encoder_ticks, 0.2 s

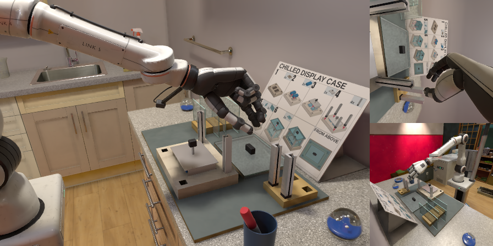R joints 10 3 113 -74 5 15, 719 -166 1108, 42 -64 -65, 87 47 10, 30, tips 21 40 176, 34 92 178, 9 92 178, -14 57 94, -30 55 84. Torso joints 483. Base. Camera 333 -742 1430, 29 86 -42, 94 -35 -6
2164,2085,3329,1211,2101,2219,30,21,40,176,34,92,178,9,92,178,-14,57,94,-30,55,84,483,0,0,2048

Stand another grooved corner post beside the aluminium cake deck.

2159,2135,3254,1263,2226,2146,30,21,40,176,34,92,178,9,91,178,-14,57,94,-30,56,84,483,0,0,2048
